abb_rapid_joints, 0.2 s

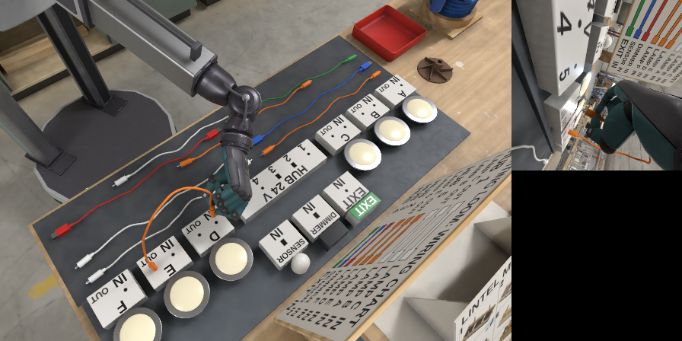R joints 5 74 246 -77 -64 23, 779 -273 94, -35 -85 -38, 93 -38 -1, 0, tips 18 36 105, 20 56 104, 7 32 71, -7 28 66, -17 29 62. Torso joints 685. Base. Camera 984 -482 769, -22 44 -87, 89 46 1
MoveAbsJ [5.4,74.2,245.6,-77.1,-64.4,22.7], vmax, fine, tool0;
g_MoveTo 0.0;
Set_thumb [17.8,36.2,105.3];
Set_index [19.7,55.9,103.7];
Set_middle [6.7,32.3,70.5];
Set_ring [-7.0,28.1,66.1];
Set_little [-16.9,29.0,61.7];
Set_torso [684.8];
Set_base [0.0,0.0,0.0];

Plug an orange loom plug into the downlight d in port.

MoveAbsJ [5.3,72.9,258.2,-79.5,-65.4,24.0], vmax, fine, tool0;
g_MoveTo 0.1;
Set_thumb [19.5,54.3,92.7];
Set_index [22.7,39.2,91.1];
Set_middle [6.7,32.4,70.5];
Set_ring [-7.7,28.0,63.5];
Set_little [-14.8,29.8,63.8];
Set_base [0.0,-0.1,0.0];
